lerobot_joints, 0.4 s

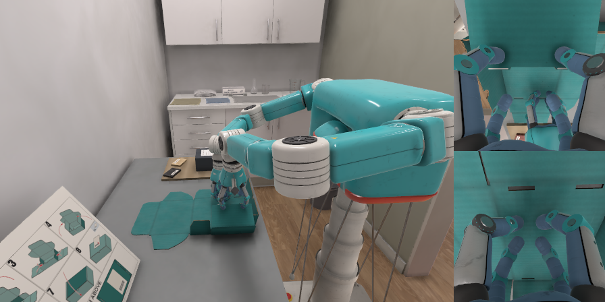R joints 68 23 -70 76 72 -80 -71, 485 -51 834, 0 8 -100, -71 70 6, 24, tips 0 -18 122, 19 0 121, 0 19 122, -18 0 121. L joints 83 39 -82 97 -90 72 120, 449 84 917, 0 -13 -99, 69 72 -9, 71, tips 0 45 123, 43 0 123, 0 -40 123, -40 0 123. Torso joints 462. Base. Camera 476 745 1374, -2 -92 -40, -100 2 -1
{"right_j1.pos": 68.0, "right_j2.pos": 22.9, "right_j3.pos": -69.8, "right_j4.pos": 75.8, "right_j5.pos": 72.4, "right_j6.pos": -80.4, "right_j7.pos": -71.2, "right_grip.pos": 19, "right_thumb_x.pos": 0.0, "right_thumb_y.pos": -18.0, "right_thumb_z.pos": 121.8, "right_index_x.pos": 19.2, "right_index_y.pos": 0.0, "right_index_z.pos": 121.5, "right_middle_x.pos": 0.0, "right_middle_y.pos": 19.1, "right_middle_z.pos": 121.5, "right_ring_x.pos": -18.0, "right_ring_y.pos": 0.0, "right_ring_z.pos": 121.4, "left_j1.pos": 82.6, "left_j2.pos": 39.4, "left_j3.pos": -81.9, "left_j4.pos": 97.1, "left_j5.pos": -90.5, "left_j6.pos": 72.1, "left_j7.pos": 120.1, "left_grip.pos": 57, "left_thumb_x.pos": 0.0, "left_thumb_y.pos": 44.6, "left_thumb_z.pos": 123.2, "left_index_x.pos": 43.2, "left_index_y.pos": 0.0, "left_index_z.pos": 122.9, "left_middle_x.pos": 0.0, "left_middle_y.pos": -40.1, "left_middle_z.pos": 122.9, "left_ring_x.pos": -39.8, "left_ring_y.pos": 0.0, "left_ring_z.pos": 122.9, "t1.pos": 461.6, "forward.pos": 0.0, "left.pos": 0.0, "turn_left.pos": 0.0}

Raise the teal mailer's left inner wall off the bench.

{"right_j1.pos": 66.2, "right_j2.pos": 26.8, "right_j3.pos": -67.5, "right_j4.pos": 74.0, "right_j5.pos": 74.5, "right_j6.pos": -77.9, "right_j7.pos": -78.5, "right_grip.pos": 24, "right_thumb_x.pos": 0.0, "right_thumb_y.pos": -21.9, "right_thumb_z.pos": 122.4, "right_index_x.pos": 21.9, "right_index_y.pos": 0.0, "right_index_z.pos": 123.1, "right_middle_x.pos": 0.0, "right_middle_y.pos": 21.8, "right_middle_z.pos": 123.2, "right_ring_x.pos": -22.0, "right_ring_y.pos": 0.0, "right_ring_z.pos": 123.1, "left_j1.pos": 81.4, "left_j2.pos": 34.6, "left_j3.pos": -84.5, "left_j4.pos": 92.7, "left_j5.pos": -93.1, "left_j6.pos": 72.1, "left_j7.pos": 120.6, "left_grip.pos": 68, "left_thumb_x.pos": 0.0, "left_thumb_y.pos": 49.7, "left_thumb_z.pos": 123.2, "left_index_x.pos": 52.5, "left_index_y.pos": 0.0, "left_index_z.pos": 122.9, "left_middle_x.pos": 0.0, "left_middle_y.pos": -49.6, "left_middle_z.pos": 122.9, "left_ring_x.pos": -49.3, "left_ring_y.pos": 0.0, "left_ring_z.pos": 122.9, "t1.pos": 461.5, "forward.pos": 0.0, "left.pos": 0.0, "turn_left.pos": 0.0}
